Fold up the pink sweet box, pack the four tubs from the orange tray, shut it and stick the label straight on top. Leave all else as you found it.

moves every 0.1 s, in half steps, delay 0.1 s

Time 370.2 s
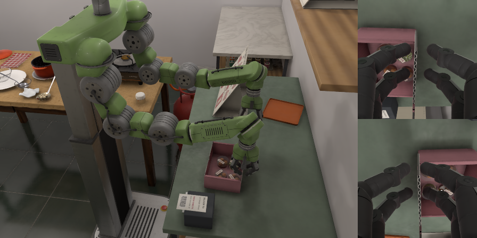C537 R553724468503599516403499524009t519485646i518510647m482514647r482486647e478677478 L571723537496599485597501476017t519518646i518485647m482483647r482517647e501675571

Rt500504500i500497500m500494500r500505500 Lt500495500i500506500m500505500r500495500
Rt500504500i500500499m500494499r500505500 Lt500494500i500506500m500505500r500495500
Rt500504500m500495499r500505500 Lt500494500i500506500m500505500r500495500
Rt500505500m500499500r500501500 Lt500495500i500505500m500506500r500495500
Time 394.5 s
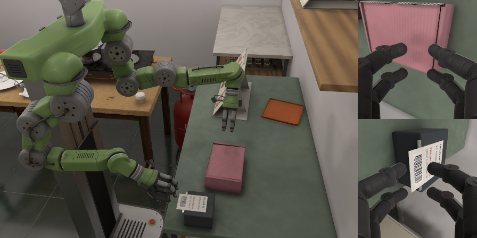C537 R481744456579560486559420490025t518479646i518520646m482520646r482479646e355695471 L547726536489588454521547586023t518520646i518480646m482480646r482521646e477668564

Ri500503501m500503501 Lt500497499i500505498m500505498r500495499
R500500500t500497501 Lt500501500i500501500m500501500r500501500
Re494522501 Lt500497499i500505499m500505499r500496499e500544500
Re494522503 Lt500501501i500497501m500497501r500501501
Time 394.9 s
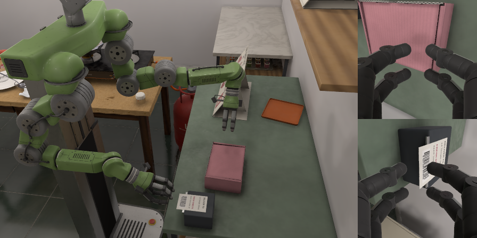C537 R479745456581557485557418490025t518480647i518520647m482520647r482479647e353694473 L548727536489588454520547586016t518517645i518485645m482485645r482517645e477668564

Re495522505 Lt500499500i500502500m500502500r500497500
Re495522505 Lt500501501i500496501m500497501r500501501
Re495522505
Re495522505
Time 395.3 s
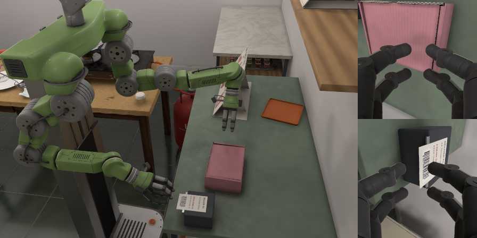C537 R479745456581557485557418490026t518479647i518521647m482521647r482479647e353694472 L547727536489588454521547586018t518517646i518484646m482484646r482517646e477674564

R500500498 L500500498
Re497524508 L502500498
Re497524507
Re497524505
